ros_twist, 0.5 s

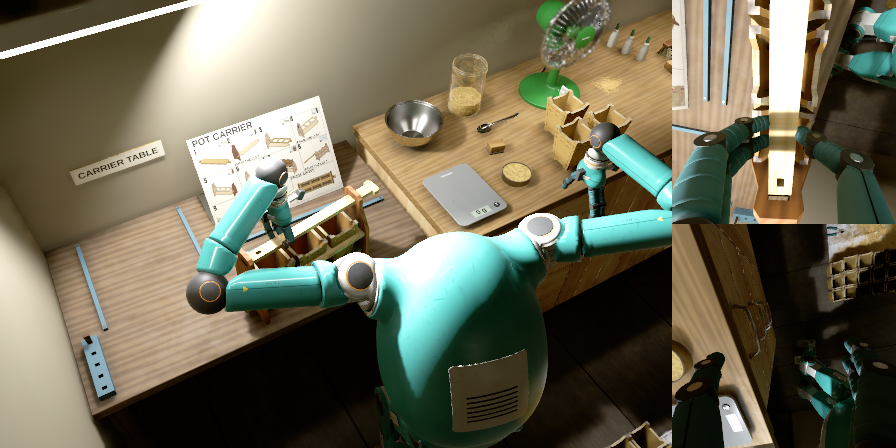R 263 -464 157, -1 0 -100, -100 -9 1, 126, tips 0 -76 146, 12 74 147, -12 74 147. L 292 366 219, 1 0 -100, -91 -41 -1, 24, tips 0 20 145, 12 -21 146, -12 -21 146. Base. Camera -742 448 1443, 64 -14 -75, -24 -97 -2

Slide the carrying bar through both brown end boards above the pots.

right_twist: {linear: {x: 0.000, y: 0.000, z: 0.000}, angular: {x: 0.00, y: 0.00, z: 0.00}}
right_gripper: {position: 0.126}
right_thumb: {thumb_x: 0.000, thumb_y: 0.000, thumb_z: 0.000}
right_index: {index_x: 0.000, index_y: 0.000, index_z: 0.000}
right_middle: {middle_x: 0.000, middle_y: 0.000, middle_z: 0.000}
left_twist: {linear: {x: -0.013, y: 0.025, z: 0.000}, angular: {x: 0.00, y: 0.00, z: 0.00}}
left_gripper: {position: 0.009}
left_thumb: {thumb_x: 0.000, thumb_y: 0.000, thumb_z: 0.000}
left_index: {index_x: 0.000, index_y: 0.000, index_z: 0.000}
left_middle: {middle_x: 0.000, middle_y: 0.000, middle_z: 0.000}
cmd_vel: {linear: {x: 0.000, y: 0.000}, angular: {z: 0.000}}
